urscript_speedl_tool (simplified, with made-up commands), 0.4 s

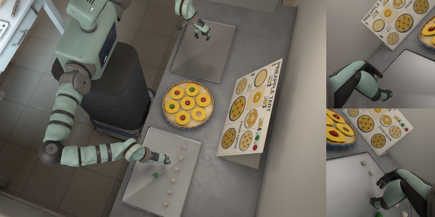R -127 1225 265, 0 100 0, 98 0 -20, 33, tips 13 17 104, 20 62 106, 6 62 106. L 88 1158 864, -1 100 0, -95 0 32, 24, tips 13 -14 105, 13 -65 106, 5 -37 62. Base. Camera 1293, -9 92 39, 100 9 0

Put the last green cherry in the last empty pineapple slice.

right: speedl(in_tool([-0.133, -0.034, 0.046, 0.01, -0.01, 0.04]), a=5)
right: rq_move(150)
right: set_thumb([0.000, 0.000, 0.000])
right: set_index([0.000, 0.000, 0.000])
right: set_middle([0.000, 0.000, 0.000])
left: speedl(in_tool([0.001, 0.000, 0.000, 0.00, 0.00, 0.00]), a=5)
left: rq_move(180)
left: set_thumb([0.000, 0.000, 0.000])
left: set_index([0.000, 0.000, 0.000])
left: set_middle([0.000, 0.000, 0.000])
set_base([0.000, 0.000, 0.000])
